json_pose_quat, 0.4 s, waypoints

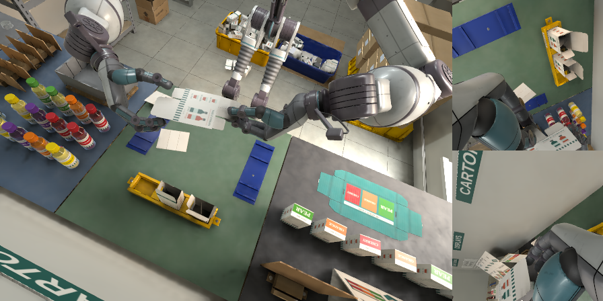R 807 -78 295, -22 97 2, 86 20 -47, 69, tips 21 13 153, 30 103 155, 6 103 154. L 752 93 297, 21 -98 0, 0 0 100, 0, tips 22 -48 153, 30 -63 155, 6 -65 155. Base. Camera 1068 157 711, -46 -9 -88, -41 91 12
{"right": {"position": [0.807, -0.078, 0.295], "rotation": [0.648, -0.557, -0.426, -0.297], "gripper": 0.069, "thumb": [0.021, 0.013, 0.153], "index": [0.030, 0.103, 0.155], "middle": [0.006, 0.103, 0.154]}, "left": {"position": [0.752, 0.093, 0.297], "rotation": [0.702, 0.704, 0.074, 0.073], "gripper": 0.000, "thumb": [0.022, -0.048, 0.153], "index": [0.030, -0.063, 0.155], "middle": [0.006, -0.065, 0.155]}, "base": [0.000, 0.000, 0.000]}

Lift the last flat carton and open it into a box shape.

{"right": {"position": [0.796, -0.035, 0.297], "rotation": [0.625, -0.523, -0.465, -0.347], "gripper": 0.070, "thumb": [0.022, 0.012, 0.153]}, "left": {"position": [0.752, 0.094, 0.298], "gripper": 0.001, "thumb": [0.022, -0.064, 0.147], "index": [0.029, -0.052, 0.151], "middle": [0.006, -0.060, 0.151]}}
